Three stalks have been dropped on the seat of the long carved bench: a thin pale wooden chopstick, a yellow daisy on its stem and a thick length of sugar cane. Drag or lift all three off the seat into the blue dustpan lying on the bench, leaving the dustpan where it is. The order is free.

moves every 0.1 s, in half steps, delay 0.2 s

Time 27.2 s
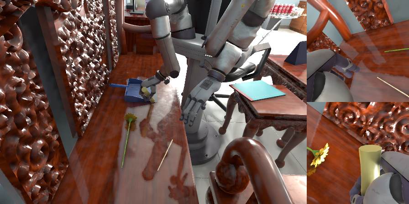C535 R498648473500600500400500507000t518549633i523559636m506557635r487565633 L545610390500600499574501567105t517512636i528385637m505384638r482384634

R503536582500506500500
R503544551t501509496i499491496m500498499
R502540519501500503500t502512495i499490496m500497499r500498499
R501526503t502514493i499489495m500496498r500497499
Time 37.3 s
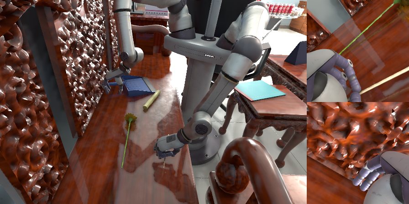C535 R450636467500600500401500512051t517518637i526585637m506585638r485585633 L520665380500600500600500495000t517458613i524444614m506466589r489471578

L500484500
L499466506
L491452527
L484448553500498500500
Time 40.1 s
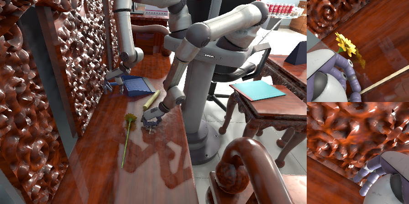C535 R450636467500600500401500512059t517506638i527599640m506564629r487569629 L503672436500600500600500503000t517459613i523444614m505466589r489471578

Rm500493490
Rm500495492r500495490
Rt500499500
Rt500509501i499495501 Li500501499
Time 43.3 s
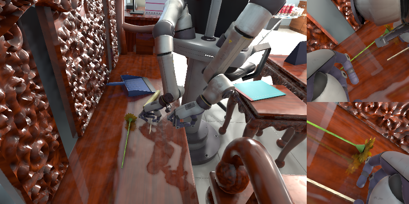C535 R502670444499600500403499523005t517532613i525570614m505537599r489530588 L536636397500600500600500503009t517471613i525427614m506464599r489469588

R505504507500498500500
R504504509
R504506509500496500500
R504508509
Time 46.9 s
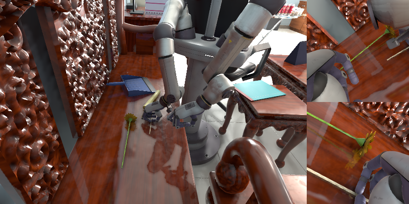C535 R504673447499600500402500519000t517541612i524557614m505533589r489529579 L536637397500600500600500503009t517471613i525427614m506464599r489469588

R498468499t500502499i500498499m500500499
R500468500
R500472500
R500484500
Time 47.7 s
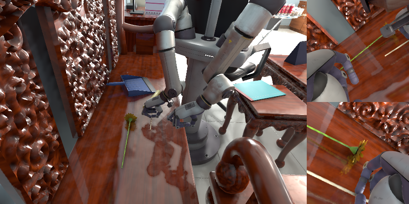C535 R504665447500600500402500519000t517542612i524556615m506533588r489529579 L536637397500600500600500503009t517471613i525427614m506464599r489469588

R477452518500498500500
R454450537500496500500
R432466555500494500500t500500501i500497498
R421486567502494501500
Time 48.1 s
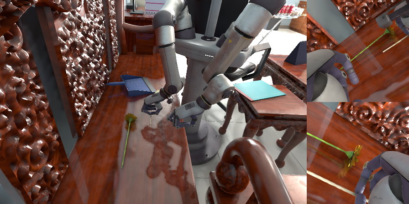C535 R502659449500600500402500518000t517542612i524556615m505533588r489529579 L536637397500600500600500503009t517471613i525427614m505464599r489469588

R422498577502494501500
R430500583502494501500
R444500593502492501500
R454500598501492503500
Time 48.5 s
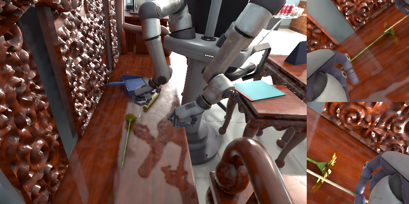C535 R487654462500600500401500514000t517541613i523556614m506533588r489529579 L536637397500600500600500503009t517471613i525427614m506464599r489469588

R465500603501492503500
R470500606501492503500
R477500607501492503500
R485502609501492503500
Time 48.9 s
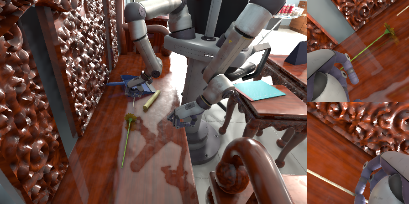C535 R476654483500600500400500508000t517541613i523556614m505533588r489529579 L536637397500600500600500503009t517471613i525427614m506464599r489469588

R496502608502492501500
R502500611500492500500
R502500611500492500500
R503502612502494501500
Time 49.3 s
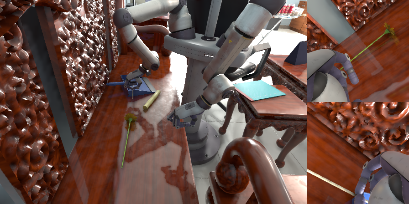C535 R473654507500600501400500502000t517541613i523556614m505533588r489529579 L536637397500600500600500503009t517471613i525427614m506464599r489469588

R503502609501494503500
R503508609
R502532598500496500500
R502558575
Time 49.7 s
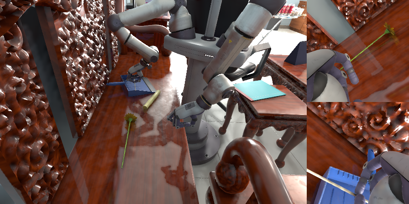C535 R474654530500600500400500496000t517541613i523556614m506533588r489529579 L536637397500600500600500503009t517471613i525427614m505464599r489469588

R501566543t499501498
R501560516
R499544502
R500530500
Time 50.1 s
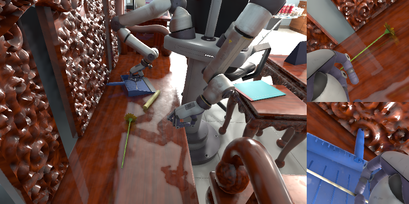C535 R475664546500600500400500494000t517541613i523556614m506533588r489529579 L536636397500600500600500503009t517471613i525427614m506464599r489469588

R500516500
hold
hold
Ri500499499
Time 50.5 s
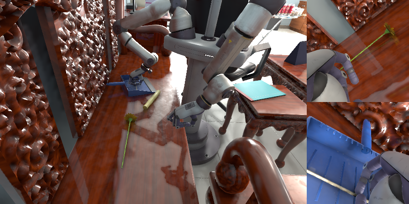C535 R474671546500600500400500494000t517542612i523556614m505533588r489529579 L536637397500600500600500503009t517471613i525427614m505464599r489469588

R500498500i500500499
Rt500499500i500501500
R500496500t500498500i500502500
R501486498t500497500i500503500m500500501r500500501
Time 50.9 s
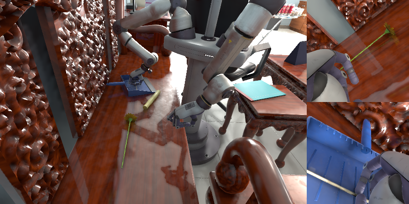C535 R474671546500600500400500494000t517542612i524556614m505533588r489529579 L536637397500600500600500503009t517471613i525427614m505464599r489469588

R501474498t500492501i501510500m500501505r500500504
R500452496t500492500i501512500m500502507r500501507
R497434487t501494501m500502507r500501507
R494432459500504500500m500502505
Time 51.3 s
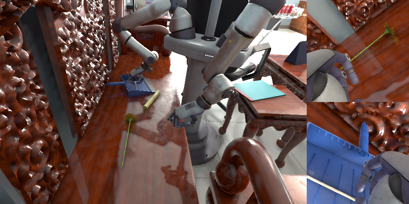C535 R475667546500600500400500494000t516536612i524563614m505534591r489529581 L536637397500600500600500503009t517471613i525427614m506464599r489469588

R491442426500508500500r500501503
R489464402500508500500m500501502
R488486393500510500500
R489498386500512500500
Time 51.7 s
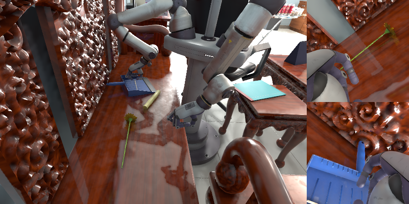C535 R473653535500600500400500498005t517532613i525570614m505536598r489531587 L536637397500600500600500503009t517471613i525427614m505464599r489469588

R489500386500514500500
R489500389500514500500
R489500389500514500500
R494500389500514500500
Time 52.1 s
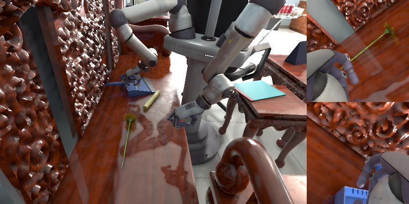C535 R470653511500600500400500507005t518532613i525570614m506536598r489531588 L536637397500600500600500503009t517471613i525427614m505464599r489469588

R497498388500514500500
R497498391501514498500
R500500390499514497500
R504500387498514499500
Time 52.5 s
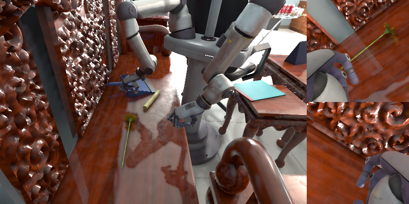C535 R469653490499600500401499517005t518532613i525570614m505536598r489531588 L536637397500600500600500503009t517471613i525427614m505464599r489469588

R505500388498514499500
R509500390499514497500
R514500393499512497500
R519500393500512500500
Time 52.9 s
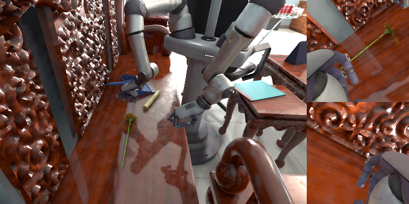C535 R470653463499600500404499529005t518532613i525570614m505536598r489531588 L536637397500600500600500503009t517471613i525427614m505464599r489469588

R521500394500510500500
R519506397498508499500
R516514407498508499500
R508522437
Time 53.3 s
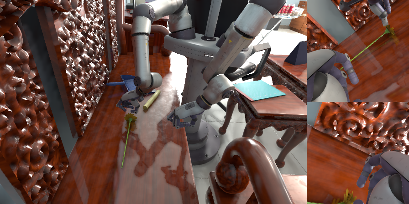C535 R473653443499600501407499536005t518532613i525570614m506536598r489531588 L536637397500600500600500503009t517471613i525427614m506464599r489469588

R504524462498502499500
R500516482
R498506495
hold
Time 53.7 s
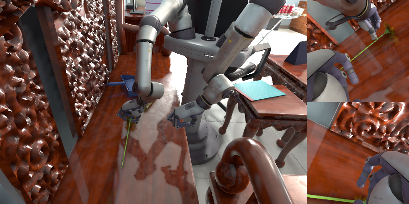C535 R476658427500600501408500540005t518532613i525570614m505536598r489531588 L536637397500600500600500503009t517471613i525427614m506464599r489469588

hold
R500516500
R502532501
R501542503
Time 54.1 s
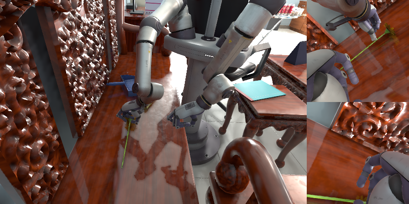C535 R475658427500600500408500540005t518532613i525570614m505536598r489531588 L536637397500600500600500503009t517471613i525427614m506464599r489469588

R500544500
R500536500
R500526500
R500512500
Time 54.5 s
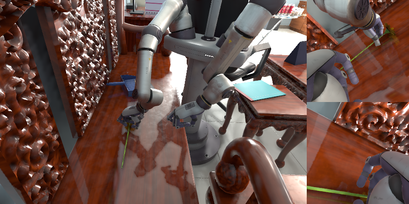C535 R476667427500600501408500540005t518532613i525570614m505536598r489531588 L536637397500600500600500503009t517471613i525427614m506464599r489469588

hold
R500500500
hold
R500500500500502500500t500503500i500497500
Rt500505500i500495500
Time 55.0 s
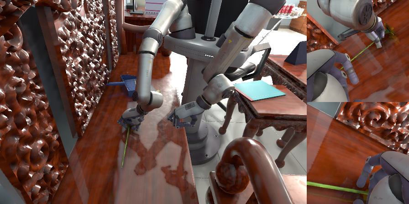C535 R476669427500600500408500540005t518532613i525570614m506536598r489531588 L536637397500600500600500503009t517471613i525427614m505464599r489469588

Ri500495500
Ri500495500
Rt500502500i500495500
Ri500495500
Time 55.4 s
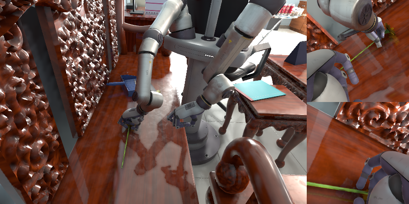C535 R476669427500600500409500540000t518536613i524566614m506536598r489531588 L536637397500600500600500503009t517471613i525427614m506464599r489469588

Rt500503500i500495500
Rt500503500i500495500
Rt500504500i500496500
Rt500500499i500499499
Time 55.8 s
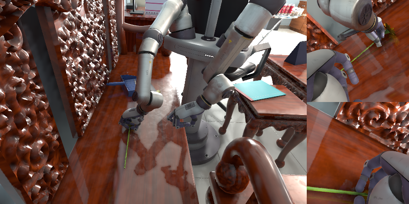C535 R476669427500600500409500540000t518538613i524559614m505536598r489531588 L536637397500600500600500503009t517471613i525427614m506464599r489469588

Rt500501498i500498497m500499498r500499498
Rt501502498i500497497m500498495r500498495
Rm500498495
Rt500502499m500498495r500499495
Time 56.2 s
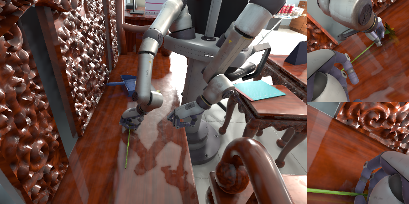C535 R476669427500600500409500540000t517540613i524557614m505536598r489531588 L536637397500600500600500503009t517471613i525427614m506464599r489469588

Rt500502499i500496498m500498495r500499495
Rm500498495r500499495
Rm500498495r500499495
Rm500499495r500499495
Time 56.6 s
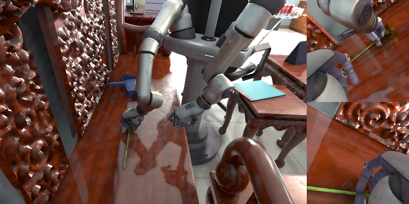C535 R476669427500600500409500540000t517541612i524557614m505534591r489529581 L536637397500600500600500503009t517471613i525427614m506464599r489469588

R500494500m500499495r500499495
R500486500
R500476500m500500496r500501497
R500468500
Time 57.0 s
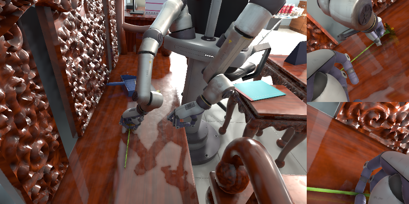C535 R476669427500600500409500540000t517542612i524557614m505532585r489527575 L536637397500600500600500503009t517471613i525427614m506464599r489469588

R500468500
R500474500
R500484500
hold
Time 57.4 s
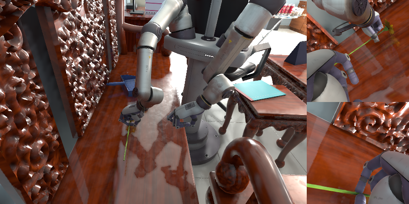C535 R476663427500600500409500540000t517542612i524557614m505532581r489528572 L536637397500600500600500503009t517471613i525427614m505464599r489469588

hold
hold
R500482500
R501464503501500503500
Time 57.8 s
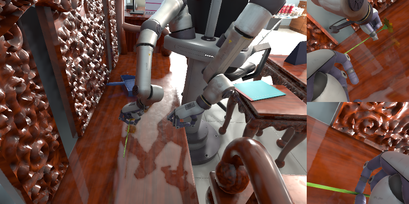C535 R475661427500600500409500540000t517542612i524557614m506532581r489528572 L536637397500600500600500503009t517471613i525427614m505464599r489469588

R496444521500498513500
R492438546501498525500
R485454573500498531500
R479480595501500537500
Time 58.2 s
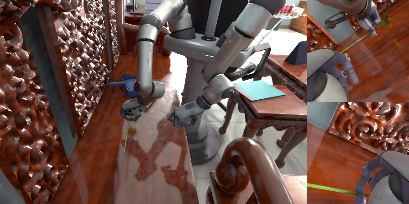C535 R475654429496600500408496540000t517542612i524557614m505532581r489528572 L536637397500600500600500503009t517471613i525427614m506464599r489469588

R478496605501498537500
R478502608501498537500
R481504607501498534500
R485504609500498531500
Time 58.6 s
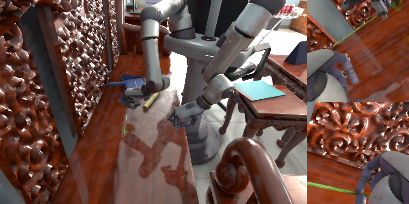C535 R470647447472596500411474538000t517542612i524557614m506532581r489528572 L536637397500600500600500503009t517471613i525427614m505464599r489469588

R489502609500496527500
R491502610501496521500
R493502611501498512500
R492502613502498505500
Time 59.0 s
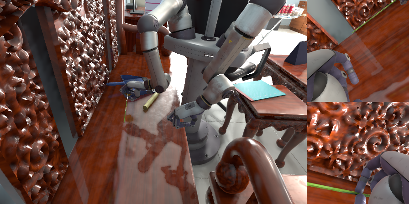C535 R466647471452588498418456536000t517542612i524557614m506532581r489528572 L536637397500600500600500503009t517471613i525427614m506464599r489469588

R494500609501498498500
R495500610502498492500
R499500607504498484500
R500500610504498479500
